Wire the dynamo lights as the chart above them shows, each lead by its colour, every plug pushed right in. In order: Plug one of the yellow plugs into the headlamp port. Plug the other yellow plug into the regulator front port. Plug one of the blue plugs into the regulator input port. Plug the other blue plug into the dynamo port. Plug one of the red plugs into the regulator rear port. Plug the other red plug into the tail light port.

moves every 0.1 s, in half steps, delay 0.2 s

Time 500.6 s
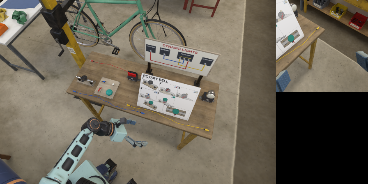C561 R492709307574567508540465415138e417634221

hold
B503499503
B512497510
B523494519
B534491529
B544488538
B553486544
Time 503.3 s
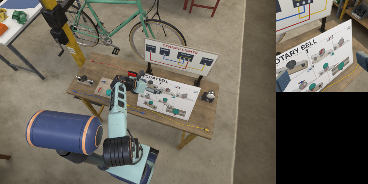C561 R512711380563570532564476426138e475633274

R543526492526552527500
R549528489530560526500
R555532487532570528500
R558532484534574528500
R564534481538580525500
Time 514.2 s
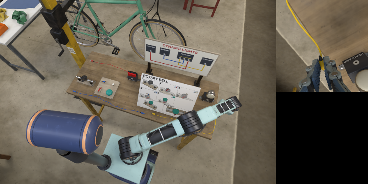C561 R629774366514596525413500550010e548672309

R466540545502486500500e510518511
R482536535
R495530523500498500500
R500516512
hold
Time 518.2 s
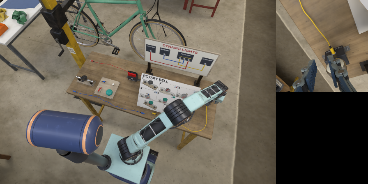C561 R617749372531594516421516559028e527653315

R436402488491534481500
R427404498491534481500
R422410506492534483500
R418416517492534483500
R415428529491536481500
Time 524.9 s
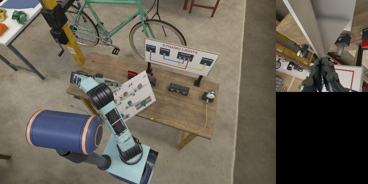C561 R453731395580557517450549571002e451646331

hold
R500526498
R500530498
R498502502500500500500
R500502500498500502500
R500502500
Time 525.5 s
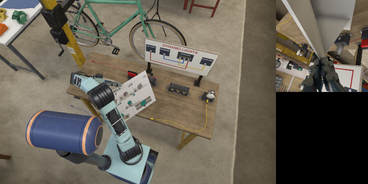C561 R453731395581556517450549571002e451646331

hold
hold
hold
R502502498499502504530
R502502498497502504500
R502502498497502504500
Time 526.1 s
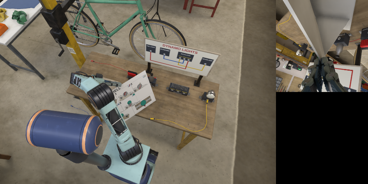C561 R453731395580557518450549571002e451646330

hold
hold
R502502500498500502500
hold
hold
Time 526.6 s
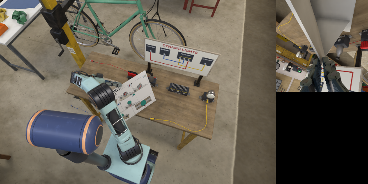C561 R453731395579559516449549571019e452645330

hold
hold
hold
Re488498489
Re482496484
R495488505500500500492
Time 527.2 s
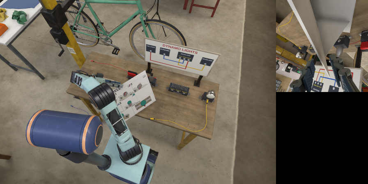C561 R453731395579560516449549570036e451645329

R490468513502500500500
R485448526
R485434538500498498500
R495430555498490500500
R512430575494480503500
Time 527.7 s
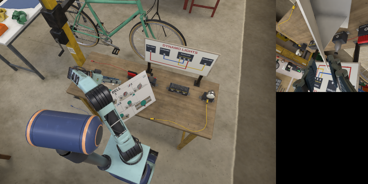C561 R450720400579559517448549570028e450645328

R524428586491472505500
R529428593489468508500
R529430593489470508500
R529430595491470507500
R529432595491468507500
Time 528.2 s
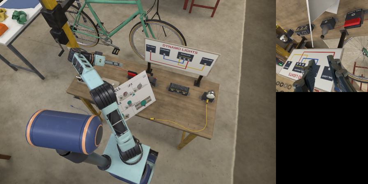C561 R456701423569566529431551551028e455644330

R531432593491466505500
R535440584489464508500
R543458567487460510500
R551484534487456510500
R553518489487458510500
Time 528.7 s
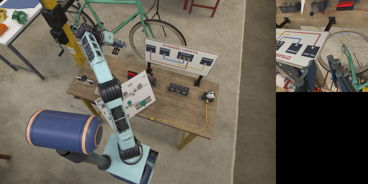C561 R465684447552575540415548520028e462648338

R552546451487460510500
R549564427487464510500
R545572417489468510500
R543576414487470510500
R545576413487470510500
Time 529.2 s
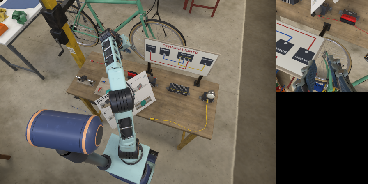C561 R479697434529583547410541483028e476636315

R547578413487470508500
R545574415487472508500
R545576413485470508500
R545576413485470508500
R545574415487470508500
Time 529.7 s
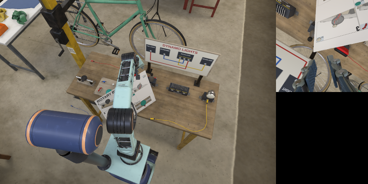C561 R492717411510590543417531455028e476632296

R545576415487468508500
R545576417487468508500
R544578421485468508500
R546584423485468508500
R547586429487468508500
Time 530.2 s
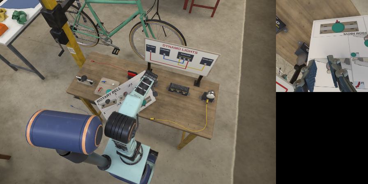C561 R504738388492594533432519430028e478632293

R548588435489470508500
R548590439489470506500
R549596441487470506500
R544592450489470506500
R537586459491472505500
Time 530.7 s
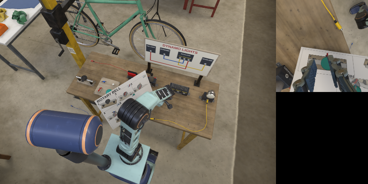C561 R518763370477596519454506412028e491635310

R522578471492480503500
R506570485
R496558497
R490546501
R492530503
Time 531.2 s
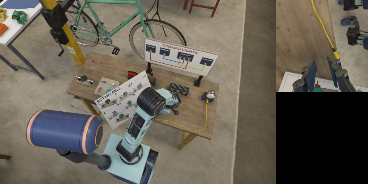C561 R522783364472595510467500406028e506644323

R496512503
hold
hold
hold
R490500485500486500500
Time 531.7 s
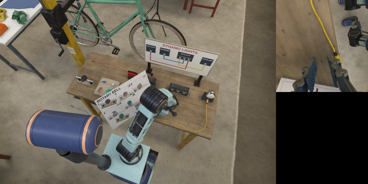C561 R521787364472596510467500406028e507646325

R480502472500472500500
R475502467500468500500
R476504469498468500500
R483510478498480500500
R488516489500492500500
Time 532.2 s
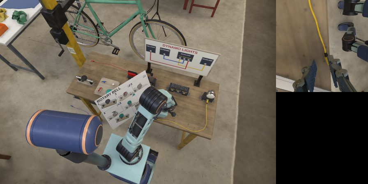C561 R516788358471596503488500401028e506645324

R494512497
hold
hold
hold
R502508502500500500493
R502516502500502500500
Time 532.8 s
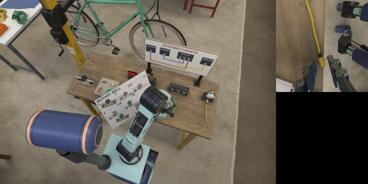C561 R515790357471596502492500400028e507645325

R500516502
R496512501
hold
hold
R500502500
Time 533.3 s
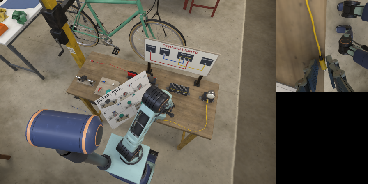C561 R515793357471596503491500400021e509647327

R500502500500500502479
hold
hold
hold
hold
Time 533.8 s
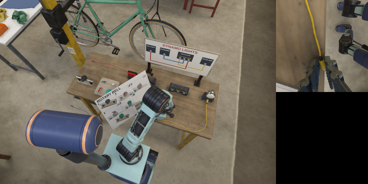C561 R515794357470595503491500400011e510647326

hold
R500498500
R500488500
R500476500
R500464498
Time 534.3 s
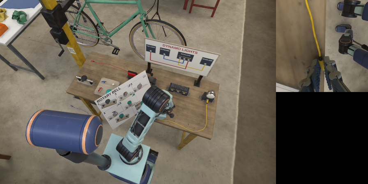C561 R515793357470595503491500400010e509647326

R500458498
R500464500498500500500
R500478500
R500490502
hold
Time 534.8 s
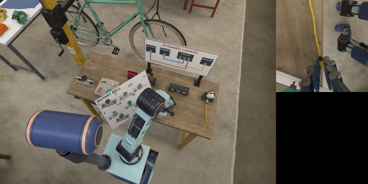C561 R515784357471596502491500400010e503642321

R500500500
hold
R502498502500502500500
R510494511500516500500
R517488522500532500500
R524482531502542498500
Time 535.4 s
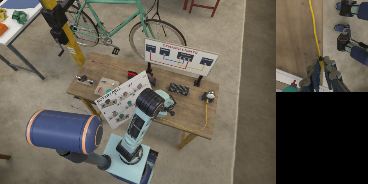C561 R515783357470595503489499401010e503642320

R527480533502546498500
R529482534502548500500
R529484536500550500500
R529486538500550500500
R530488540502548498500
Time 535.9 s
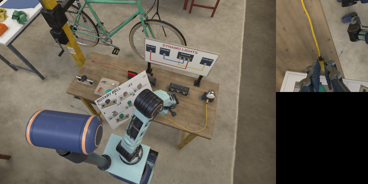C561 R522778366475596515450500414010e501641319

R530492542502548498500
R528496541500548500500
R526500541500548500500
R526502541502548500500
R526502543502548500500
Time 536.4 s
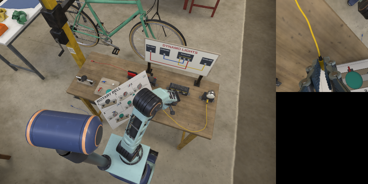C561 R530776377484596524416500445010e500641321

R528504543502550500500
R526506543500548498500
R526508545500548498500
R526508543502548498500
R525508539502548500500
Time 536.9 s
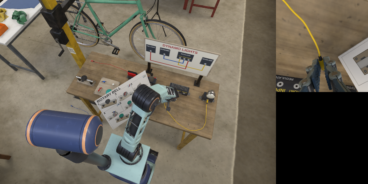C561 R537777388497596529401500488010e498644328

R523508533502550500500
R523510533500546500500
R529516536500528498500
R537522537e508534543
R536526529502502500500e519532534
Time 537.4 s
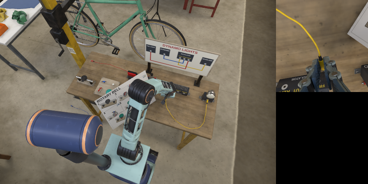C561 R544780399509595528405500531010e494649339

R529522518e523524521
R517512508e517512510
Re506502501
R500500500
hold
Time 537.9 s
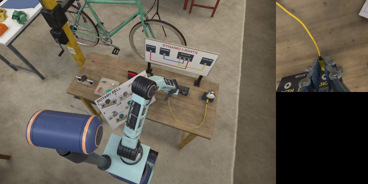C561 R551785404510595529406500533010e498655345

hold
R503500506498500500500
R506500511
R508502515498500500500
R508502515498500500500
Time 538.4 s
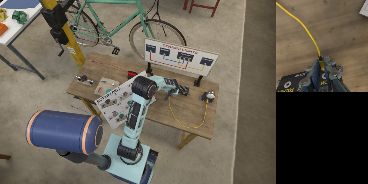C561 R552785405510596528406500533010e498656346

R506502513
R504504514
R506504511
R506504513
R506500513
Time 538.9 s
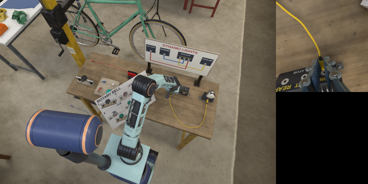C561 R553786409510596527406500533010e498658349

R504498518
R508496527
R511494535
R511496535
R507496525
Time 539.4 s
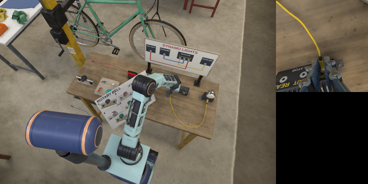C561 R554786412508597525406500533010e498661352

R504496516
R501498508
hold
R501498508
hold
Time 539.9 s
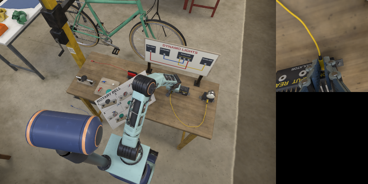C561 R554786412509596526406500533010e498660351

hold
R501498504502500500518
R498496500
R497476494
R494452489
R488430487501502496500
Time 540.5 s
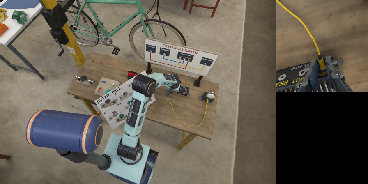C561 R554784412510596526406500533029e497659350

R480418489503504490500
R474400489502508486500
R468390488502510484500
R460388489502510484500
R455390492502510484500
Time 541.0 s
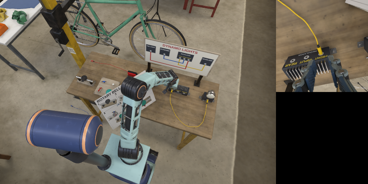C561 R548760408520594528408508538028e482646337

R445398493502512484500
R435406499502512482500
R424412502502512482500e464476426
R418418505502512482500e481480430
R414424505504512481500e478488444
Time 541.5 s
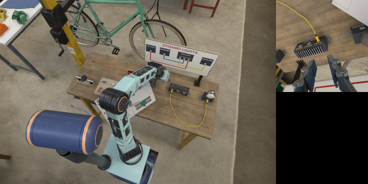C561 R531733407537588528414521547028e467636316

R404428507504510481500
R396434508501510480500
R394444504501512480500
R387458501504512481500
R383468498504512481500
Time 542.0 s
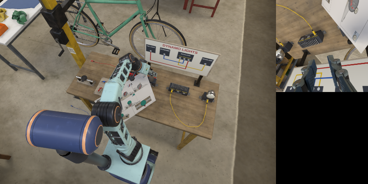C561 R505714408554580526424534556028e460635305

R382482496503512479500e408526508
R378494494503512479500e398536510
R378504490504512481500e400544509
R381510488502510484500e405548511
R385514487502510484500
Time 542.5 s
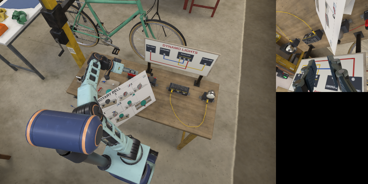C561 R473710406570568522438543565028e438642306

R397518486502510484500
R433534481502508488500
R471550476
R499548476
R508540481500500500500
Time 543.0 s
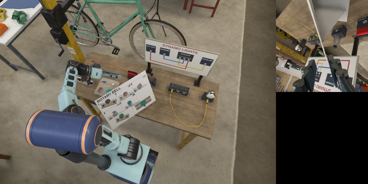C561 R451718401579558518448549570028e420654308

R507524491
hold
hold
R508516497
R515534494500502502500
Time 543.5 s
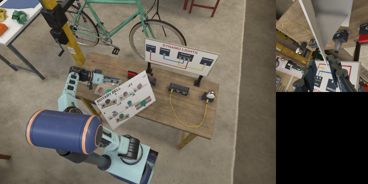C561 R452724399579558518448549570028e419654306

R519542487
R516542484
R512536484
R510530487
R505518491
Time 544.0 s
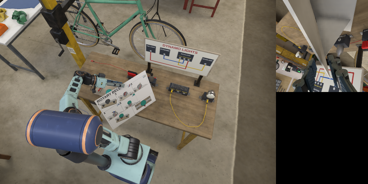C561 R456734396579559517449549571028e418655306

hold
R500500500
R500500500500500500472
hold
R500500500
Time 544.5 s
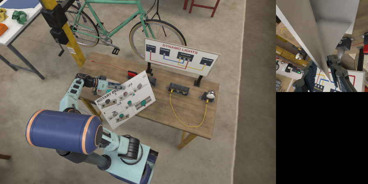C561 R457736394579559517449549571027e417655306

hold
hold
hold
hold
hold
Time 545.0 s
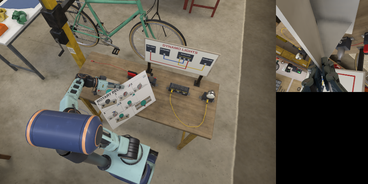C561 R457736394579559517449549571002e417655306

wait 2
R500482500
R500464502
R502454500
R502454500
R500460500
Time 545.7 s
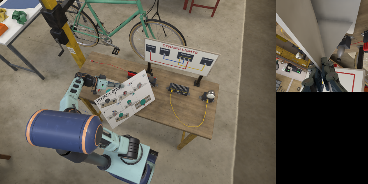C561 R457731395579559517448548571002e420652304

R500466500
R500480500
R500492500
hold
hold
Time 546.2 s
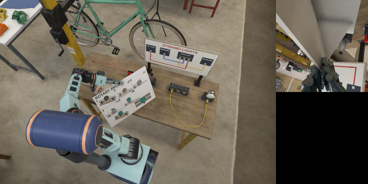C561 R457723395579559517448548571002e423650303

R526500497498510498500
R552500495498522498500
R574498496500530498500
R582498493500532498500e497514541
R589498488500532498500e502514544
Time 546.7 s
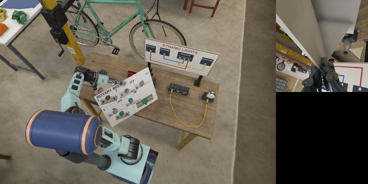C561 R464723394581559508457549576002e423651308

R587498488500532498500e506512546
R585498487500530498500
R585498487500526498500
R586498482500524498500
R586498480500524498500
